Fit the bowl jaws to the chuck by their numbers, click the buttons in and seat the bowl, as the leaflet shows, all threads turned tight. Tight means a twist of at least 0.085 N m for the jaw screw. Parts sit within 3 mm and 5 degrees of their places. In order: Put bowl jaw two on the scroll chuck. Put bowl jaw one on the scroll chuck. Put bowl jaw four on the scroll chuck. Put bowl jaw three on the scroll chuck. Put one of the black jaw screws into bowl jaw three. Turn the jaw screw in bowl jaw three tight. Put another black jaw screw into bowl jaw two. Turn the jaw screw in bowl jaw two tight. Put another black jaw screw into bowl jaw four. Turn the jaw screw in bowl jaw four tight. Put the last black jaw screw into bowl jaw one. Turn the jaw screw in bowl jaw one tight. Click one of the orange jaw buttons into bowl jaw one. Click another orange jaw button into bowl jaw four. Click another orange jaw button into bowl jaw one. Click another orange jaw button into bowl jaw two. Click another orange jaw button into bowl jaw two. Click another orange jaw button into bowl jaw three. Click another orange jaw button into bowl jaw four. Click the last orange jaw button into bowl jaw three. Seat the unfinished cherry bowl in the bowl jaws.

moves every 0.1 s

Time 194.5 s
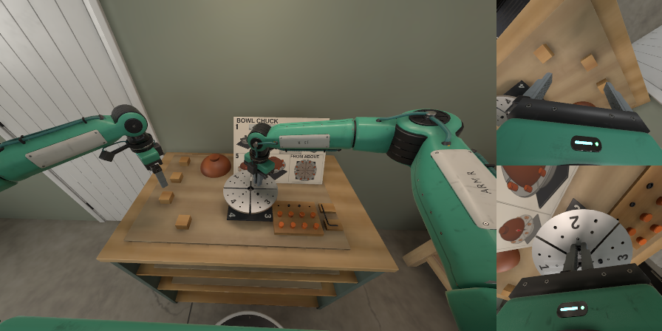C542 R508627361501600500563499422008e590548324 L418608353500600500431500572104e351560286

R500498499500557501500
R500498499500556501500
R500498499500552501510
R500498499500533501508
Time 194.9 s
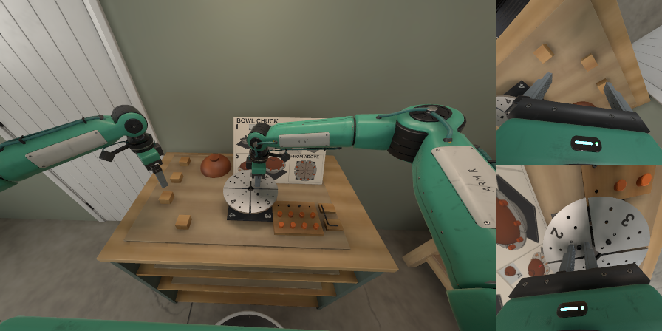C542 R507627361500600500497500400018e589546324 L418608353500600500431500572104e351560286

R501499498500508501500
R502500498500479500500
R502500499500456500500e499505501
R502500499501446500500
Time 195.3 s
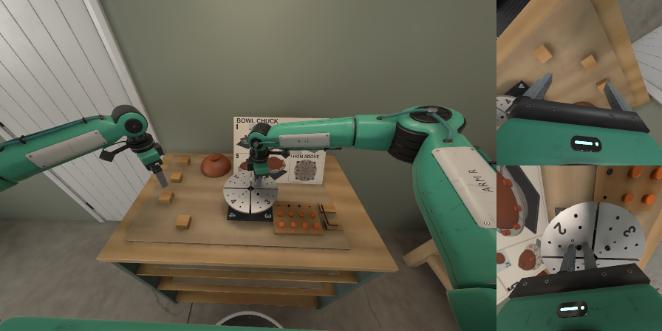C542 R508627361500600500529500404016e589546324 L418608353500600500431500572104e352560286

R501499499501444500500
R501499499501443500500
R501499500501443500500
R501499499501445500500
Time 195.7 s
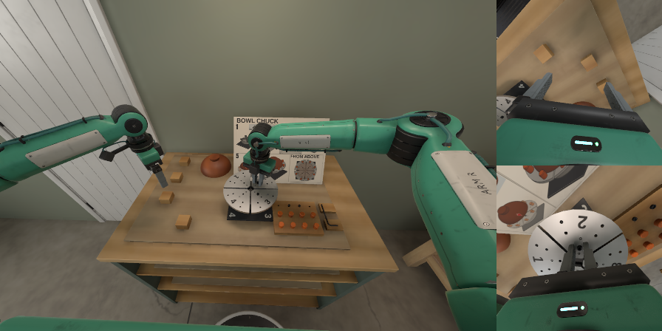C542 R508627361500600500591500458016e591549324 L418608353500600500431500572104e352560286

R501499499500444500500e498503501
R501499499500444499500
R501499499501444500500
R501499498501444500500
